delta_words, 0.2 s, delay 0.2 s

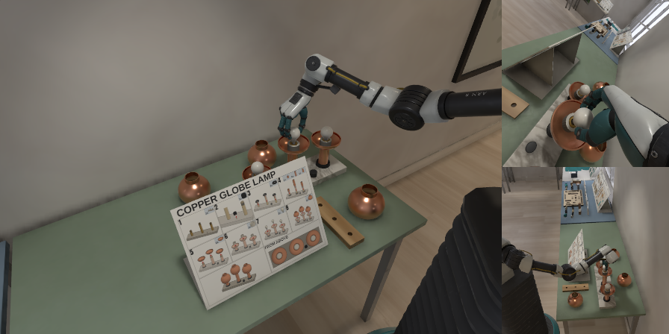R 120 620 929, 1 100 0, -84 0 -54, 37, tips 15 20 124, 24 71 126, 6 72 125, -10 43 56, -22 42 51. Base. Camera 857, -3 64 77, 100 5 0

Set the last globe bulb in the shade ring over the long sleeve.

R down 4 near 1 ccw 3 close 15t502522495i499489498m500490497r500500500l500500500 B500500500
